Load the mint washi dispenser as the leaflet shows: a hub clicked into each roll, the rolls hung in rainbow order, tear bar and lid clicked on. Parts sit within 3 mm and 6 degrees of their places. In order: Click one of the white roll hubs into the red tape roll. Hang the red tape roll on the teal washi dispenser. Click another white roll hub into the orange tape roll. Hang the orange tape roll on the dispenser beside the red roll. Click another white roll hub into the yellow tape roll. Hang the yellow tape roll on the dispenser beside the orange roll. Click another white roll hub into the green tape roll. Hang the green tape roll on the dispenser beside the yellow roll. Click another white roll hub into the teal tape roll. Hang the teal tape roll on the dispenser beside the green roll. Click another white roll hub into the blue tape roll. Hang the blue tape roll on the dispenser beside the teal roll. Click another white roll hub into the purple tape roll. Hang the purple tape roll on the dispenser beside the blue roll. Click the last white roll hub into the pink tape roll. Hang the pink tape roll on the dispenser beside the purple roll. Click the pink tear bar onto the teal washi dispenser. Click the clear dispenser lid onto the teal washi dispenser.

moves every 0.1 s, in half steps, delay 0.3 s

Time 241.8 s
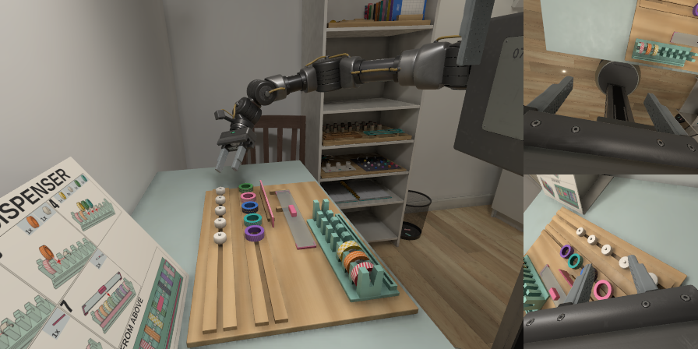C522 R469571436473561425413519546052e554511492 L556503314500600500494500600110e595425261

R497514504
hold
R500500500
hold
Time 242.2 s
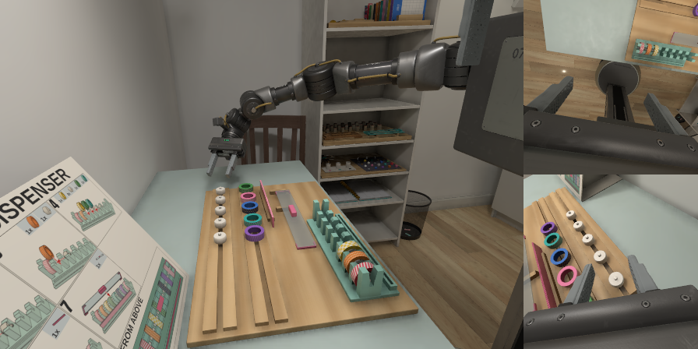C522 R463578443476557422404500529052e546515482 L555503314500600500494500600110e595425261

R499502498500500500464
R499512498
R500522500
R500530500
R500532500
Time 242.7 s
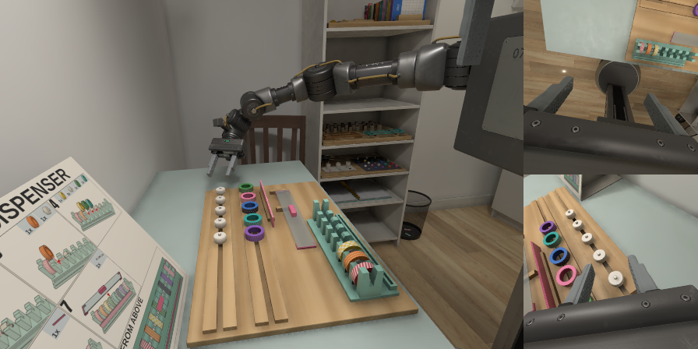C522 R463578443476557422404500530052e545516481 L555503314500600500494500600110e595425261

R500528500
R502520499
R502512499
R500506500500502500484
